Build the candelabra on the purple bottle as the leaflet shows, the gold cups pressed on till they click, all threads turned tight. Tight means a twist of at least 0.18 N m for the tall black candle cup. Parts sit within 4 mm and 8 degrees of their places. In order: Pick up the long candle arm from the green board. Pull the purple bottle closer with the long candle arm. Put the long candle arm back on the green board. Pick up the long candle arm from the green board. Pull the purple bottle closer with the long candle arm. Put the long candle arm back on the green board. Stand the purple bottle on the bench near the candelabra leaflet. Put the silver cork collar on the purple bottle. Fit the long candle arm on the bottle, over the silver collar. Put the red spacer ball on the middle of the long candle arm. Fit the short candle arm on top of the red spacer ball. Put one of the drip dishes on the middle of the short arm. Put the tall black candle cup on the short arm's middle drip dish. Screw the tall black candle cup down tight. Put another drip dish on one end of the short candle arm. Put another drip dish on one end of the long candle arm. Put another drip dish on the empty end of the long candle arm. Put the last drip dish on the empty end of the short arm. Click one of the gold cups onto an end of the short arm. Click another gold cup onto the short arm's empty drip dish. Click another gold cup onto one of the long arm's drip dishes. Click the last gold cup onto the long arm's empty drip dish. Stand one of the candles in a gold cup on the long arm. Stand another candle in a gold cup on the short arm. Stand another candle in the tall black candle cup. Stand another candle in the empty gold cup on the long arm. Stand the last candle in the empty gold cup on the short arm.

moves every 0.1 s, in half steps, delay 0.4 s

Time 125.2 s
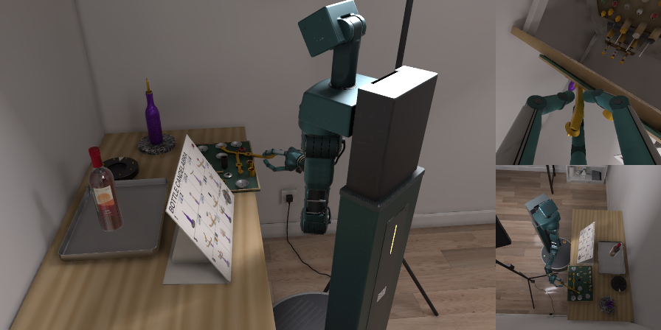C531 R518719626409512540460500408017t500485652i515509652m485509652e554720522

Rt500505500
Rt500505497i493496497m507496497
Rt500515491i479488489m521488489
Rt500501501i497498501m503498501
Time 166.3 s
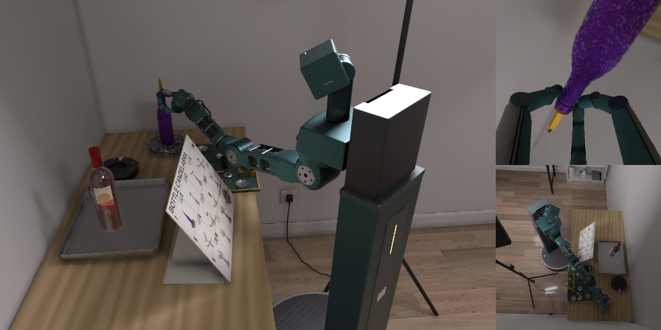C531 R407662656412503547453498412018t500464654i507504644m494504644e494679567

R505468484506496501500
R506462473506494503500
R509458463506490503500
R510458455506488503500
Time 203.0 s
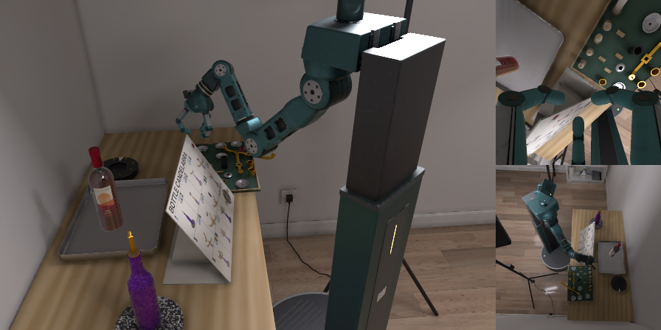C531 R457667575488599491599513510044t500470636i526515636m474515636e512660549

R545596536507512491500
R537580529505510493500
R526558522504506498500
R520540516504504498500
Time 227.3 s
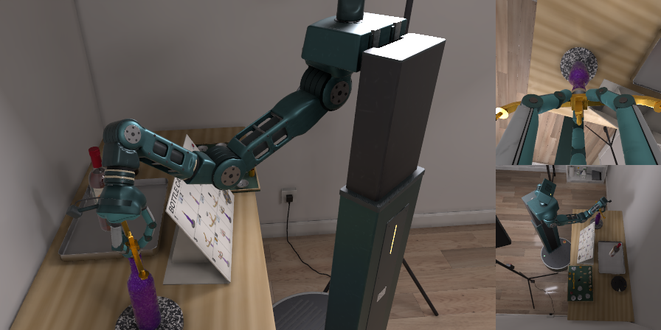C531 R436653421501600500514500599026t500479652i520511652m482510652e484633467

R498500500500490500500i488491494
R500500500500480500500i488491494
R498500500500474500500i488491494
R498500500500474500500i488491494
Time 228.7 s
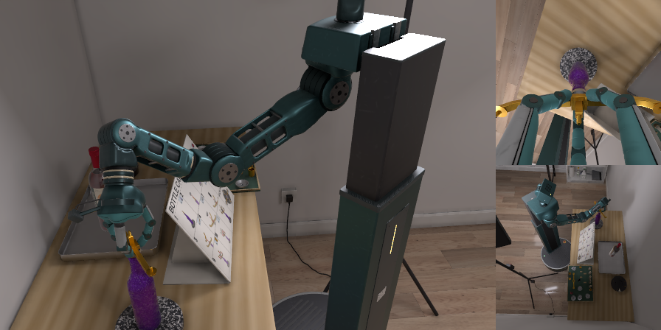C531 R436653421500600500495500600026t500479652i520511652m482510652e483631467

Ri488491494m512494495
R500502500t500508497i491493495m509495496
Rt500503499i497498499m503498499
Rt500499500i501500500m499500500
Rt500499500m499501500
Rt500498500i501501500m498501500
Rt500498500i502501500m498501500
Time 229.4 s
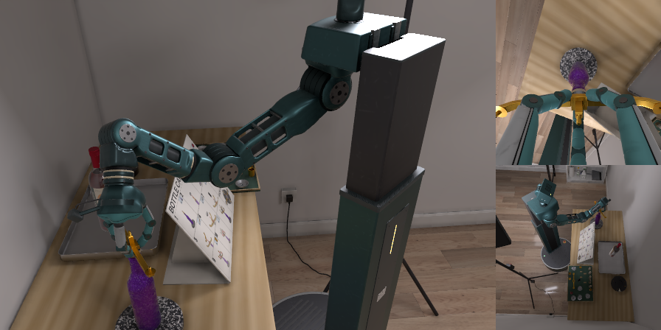C531 R436653421500600500497500600027t500479652i520512652m482510652e483631467

Rt500494500i505503500m495503500
Rt500494500i506503500m495503500
Ri503502500
hold
R500496500
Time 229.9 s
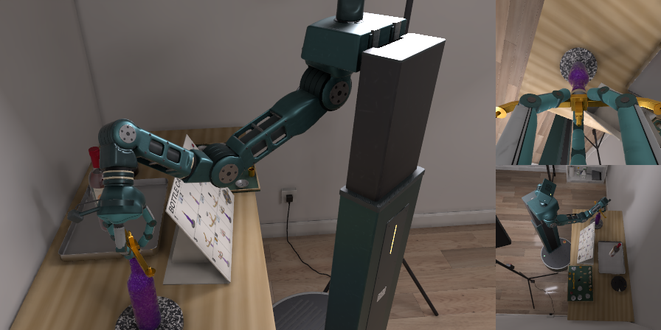C531 R436654421500600500497500600033t500476653i522513652m479512652e483631467

R500480500
R498460502
R495442512498504500500
R490434527496510502500t500503500i499499500m502499500
R477442560494522503500i497498500
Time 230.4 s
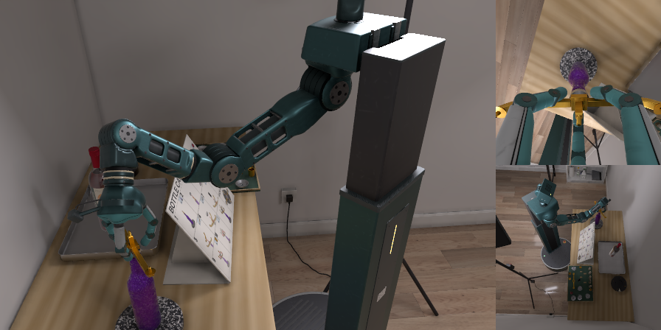C531 R436653421500600500497500600043t500470653i526515652m475515652e483631467

R464458594492534503500t500501500i500500501m501500500
R458478618494542503500t500504499i495497499m505497499
R459490626494542501500t500501500i499499500m501499500
R463498630496542500500t500503499i497498499m503498499
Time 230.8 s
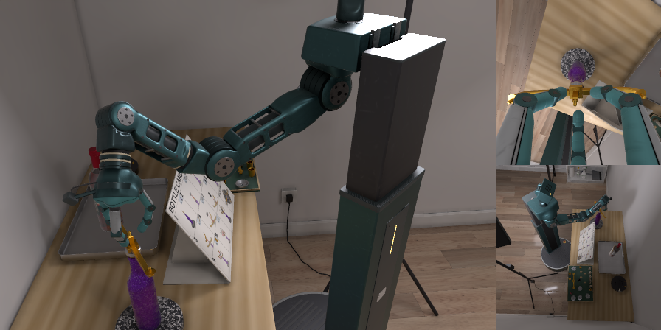C531 R435643423500600499500501600042t500471653i526515652m475514652e481626467

R467504629496542500500t500499501i500500501m499501501
R473508629498540500500
R478510633498538498500
R484512634498538498500
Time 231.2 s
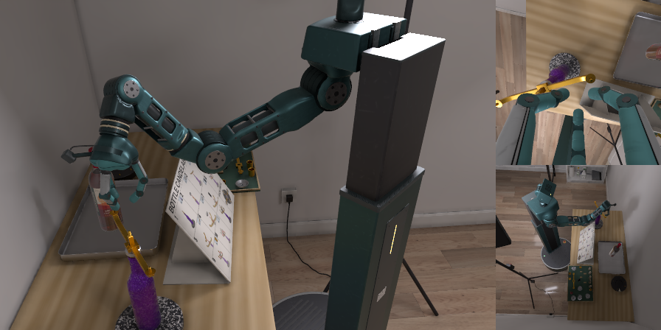C531 R427637445497600494527507596035t500475652i523513652m478512652e476629480

R490512633498536498500
R496512631498534500500
R502514630498534498500
R508516632500532498500
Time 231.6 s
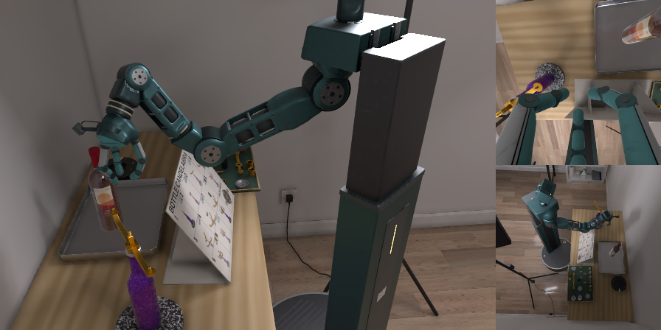C531 R421638472495600493553509584036t500474653i523513653m477513653e474633497

R512518631500532498500
R516518631500530498500
R522518631502530496500
R530518628502528496500
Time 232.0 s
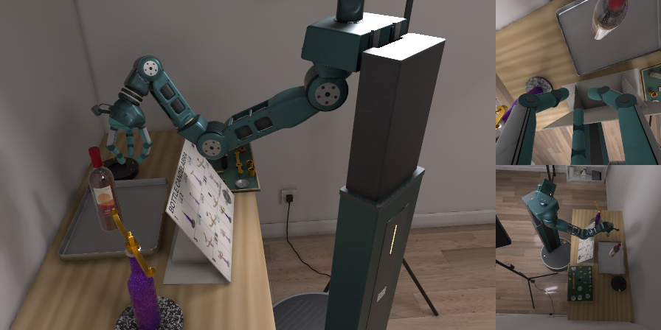C531 R420641500494599492573510567036t500474653i523513653m477513653e476638513

R534518628502528496500
R539520625502526498500
R543522623502526496500
R549524620502524496500
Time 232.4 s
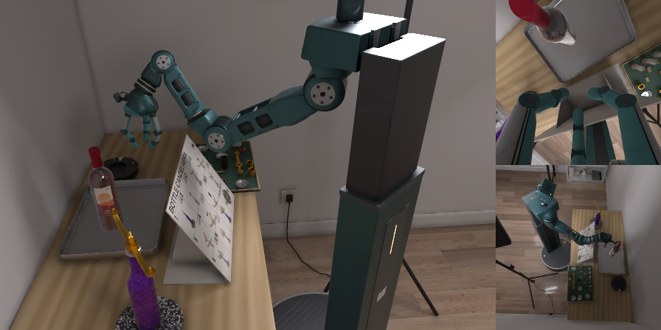C531 R423644527494600492586509550036t500474653i523513653m477513653e481640528

R553524620504524496500
R559528615504524496500
R560532613504524496500
R564536611504524496500
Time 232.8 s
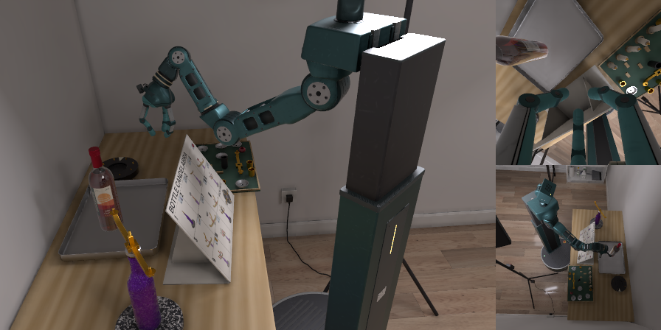C531 R431649553495600494594507532036t500474653i523513653m477513653e488642541

R566540609504524496500
R568546604502524496500
R569550600502524498500
R569556596504522498500
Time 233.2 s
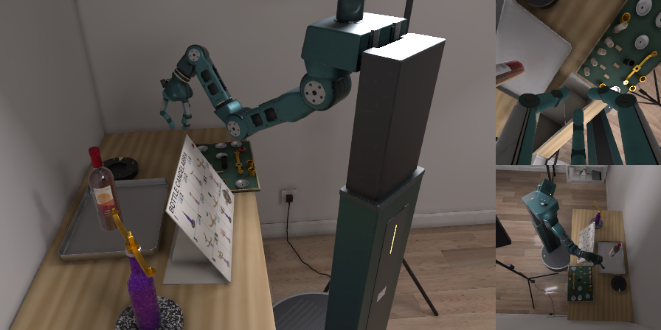C531 R442655577497600496599503515036t500474653i523513653m477513653e497644552

R569560594504522498500
R569564592502524498500
R570568590502524500500
R570572588504524500500
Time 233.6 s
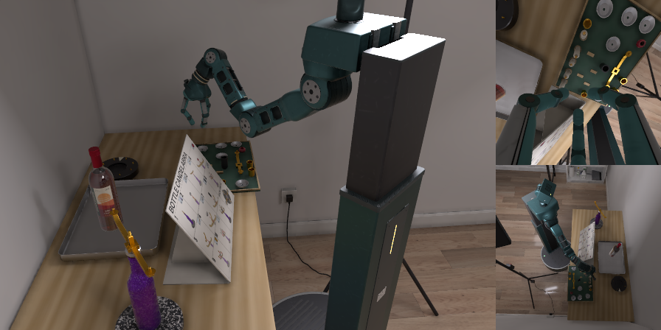C531 R456664599499600497600501498036t500474653i523513653m477513653e507647560

R570572586504524500500
R566570582502524500500
R559564577502522500500
R550554564502518500500
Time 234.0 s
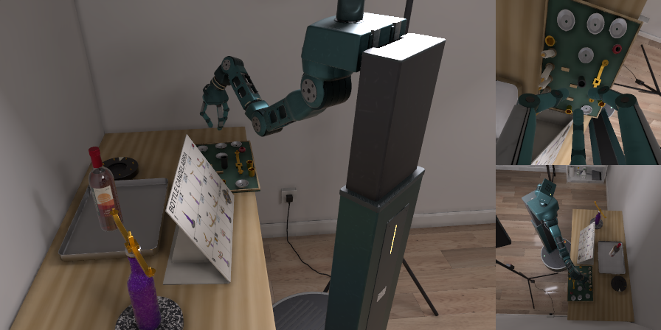C531 R471677619500600498598499482036t500474653i523513653m477513653e517649565

R539542551504514500500
R527528536504510502500
R516518523502506502500
R507508511
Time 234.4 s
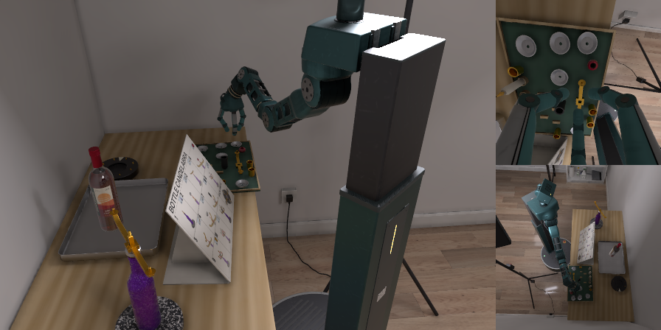C531 R485692636501600499594499465036t500474653i523513653m477513653e525647571

hold
hold
hold
R500502498
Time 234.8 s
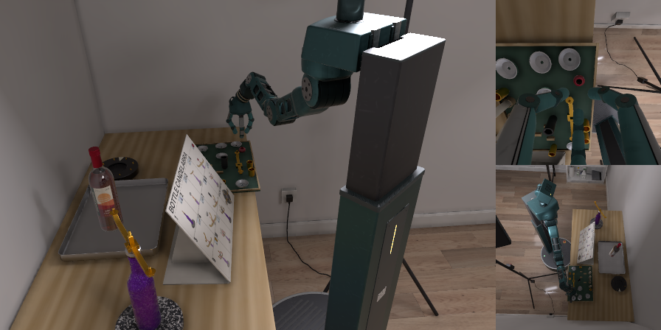C531 R491699644500600500591500458036t500474653i523513653m477513653e528644574

R500510500e500512498
R500524500e500526500
R500534500e500536500
R500532500e500532500
R500518500e500520500
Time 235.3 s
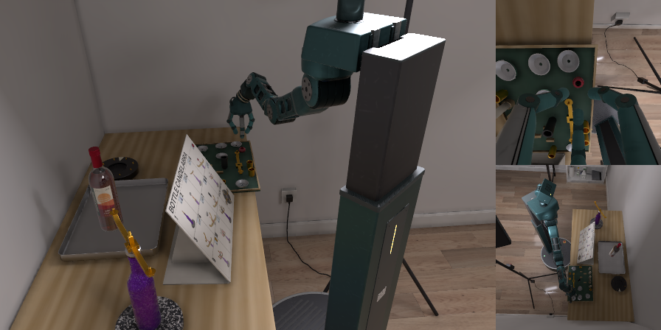C531 R492699645500600500591500458036t500474653i523513653m477513653e528643575

hold
hold
hold
hold
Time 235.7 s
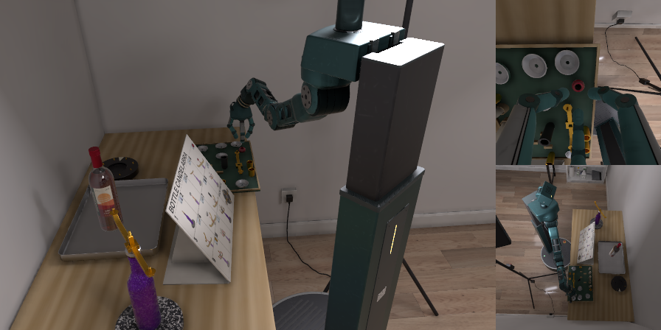C531 R492705645500600500591500458036t500474653i523513653m477513653e529649575

R498514500
R498528500
R498542498
R500548500
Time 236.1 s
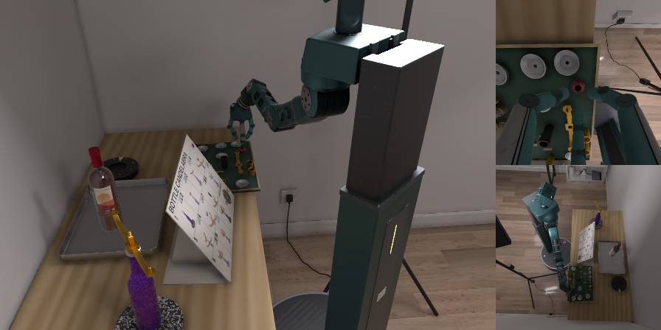C531 R492705645500600500591500458036t500474653i523513653m477513653e529650575

R500546500
R500534500502502500500t500504500i497498500m503498500
R500522500t500506500i495497500m505497500
R500514498t500506500i495497500
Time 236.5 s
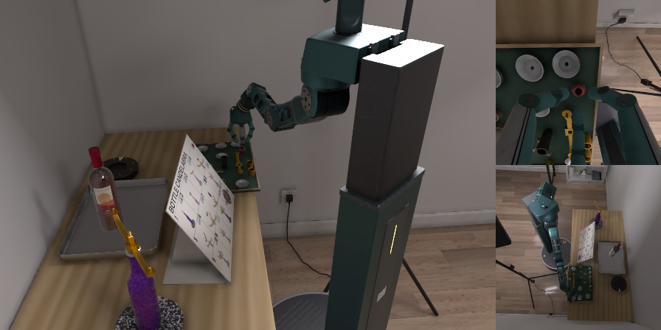C531 R491711645500600500591500458036t500474653i523513653m477513653e528650575

Rt500506500i495497500m505497500
R500504500t500502499i499499499m503499499
Rt500504497i495497497m505497497
Rt500507496i490495495m509495495
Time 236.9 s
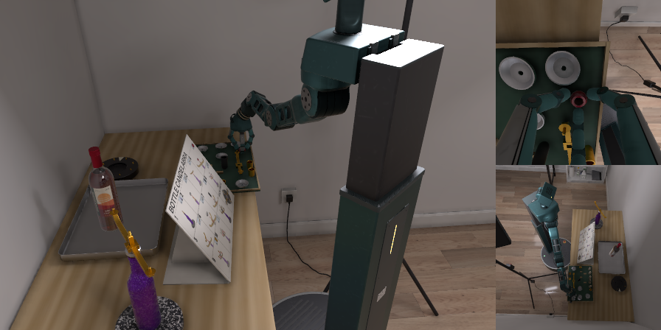C531 R491718644500600500590500457030t500477653i521512653m480512653e528649575

Rt500510496i488493494m512493494
hold
Rm511494495
hold
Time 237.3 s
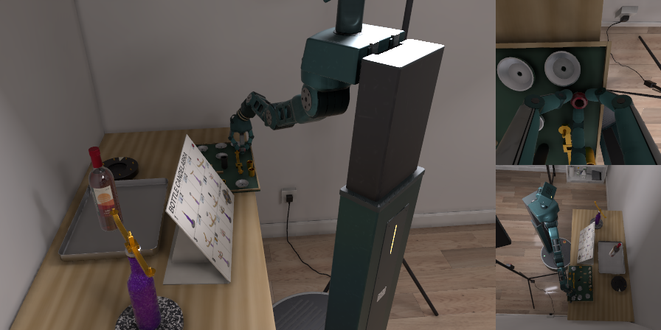C531 R491719645500600501590500457025t500480653i519511653m482510653e528648575

R502500500
R502494500e500490502
R500484500e500478502
R498468500e498466502
R500458498e500458500
R500446500e500454500
R500440500e500456498
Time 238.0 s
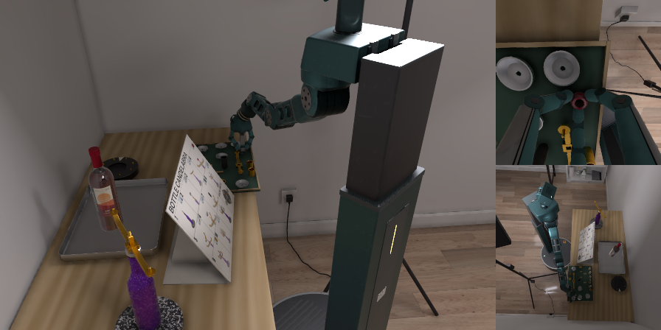C531 R492718645500600500590500457023t500481652i518510652m483510652e528648575

R500442500e500456498
R500452498e500454500
R500452500e500452502
R500452500e500452502
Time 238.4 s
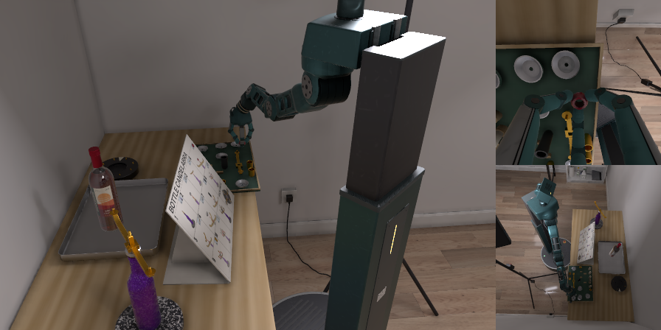C531 R491708645500600501590500457023t500481652i518510652m483510652e528640575

R500454500e500452502
R500454500e500452502
R500454500e500452502
R500452500e500454500
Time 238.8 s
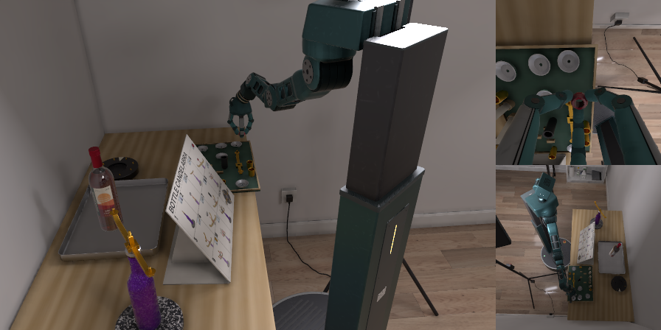C531 R491698645500600501590500457023t500481652i518510652m483510652e528631575

R500454498e500452500
R500454500e500452500
R500456500e500452502
R500460500e498450502
